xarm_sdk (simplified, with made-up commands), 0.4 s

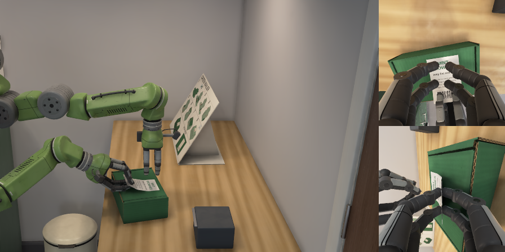R 532 65 104, 84 14 -53, -52 -9 -85, 0, tips 18 -6 146, 18 6 145, -18 6 146, -18 -6 146. L 609 77 136, 0 0 -100, -5 -100 0, 10, tips 18 13 146, 18 -13 147, -18 -13 146, -18 12 147. Base. Camera 481 -1338 861, 16 91 -37, 99 -16 4
right.set_servo_cartesian([531.9, 64.6, 103.6, -122.0, -0.2, -80.7])
right.set_gripper_position(0)
right.move_thumb(18.4, -5.7, 145.7)
right.move_index(18.4, 6.1, 145.5)
right.move_middle(-18.4, 5.6, 146.3)
right.move_ring(-18.4, -6.0, 145.9)
left.set_servo_cartesian([608.9, 77.4, 135.7, -179.9, 0.0, -2.9])
left.set_gripper_position(65)
left.move_thumb(18.2, 12.8, 146.4)
left.move_index(18.4, -12.9, 146.7)
left.move_middle(-18.4, -12.6, 146.4)
left.move_ring(-18.4, 12.3, 146.7)
base.move(0.0, 0.0, 0.0)

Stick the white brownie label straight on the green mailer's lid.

right.set_servo_cartesian([531.7, 64.4, 103.7, -122.1, -0.2, -80.7])
right.set_gripper_position(1)
right.move_thumb(18.4, -5.8, 145.7)
right.move_index(18.4, 6.2, 145.5)
right.move_ring(-18.4, -6.1, 146.1)
left.set_servo_cartesian([597.7, 74.9, 104.3, -179.9, 0.0, -2.9])
left.set_gripper_position(69)
left.move_thumb(18.2, 12.8, 146.5)
left.move_index(18.4, -13.3, 146.4)
left.move_middle(-18.4, -12.7, 146.3)
left.move_ring(-18.4, 12.9, 146.5)
base.move(-0.2, 0.0, 0.0)
